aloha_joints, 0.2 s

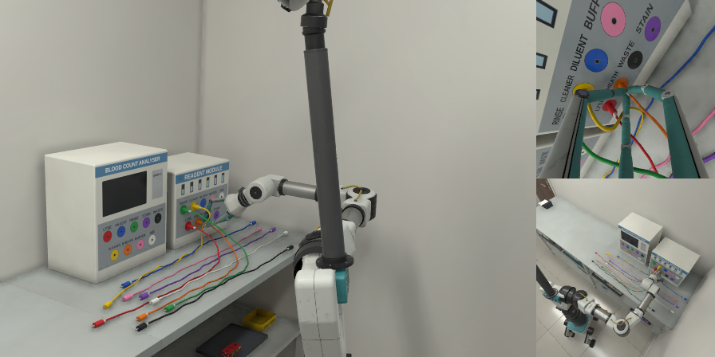R joints 78 111 -69 92 -88 35 7, 545 -740 984, 76 -30 -58, -53 22 -82, 4, tips 0 -5 198, 9 6 199, -8 6 199. Torso joints 222. Base. Camera -1 1280 1660, 15 -96 -23, -98 -17 6
[1.361, 1.929, -1.212, 1.598, -1.539, 0.614, 0.126, 0.02, 0.000, -0.005, 0.198, 0.009, 0.006, 0.199, -0.008, 0.006, 0.199, 0.222, 0.000, 0.000, 0.000]

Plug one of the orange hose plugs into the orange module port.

[1.361, 1.940, -1.222, 1.608, -1.536, 0.601, 0.127, 0.00, 0.000, 0.001, 0.196, -0.006, -0.003, 0.193, 0.006, -0.004, 0.193, 0.222, 0.000, 0.000, 0.000]
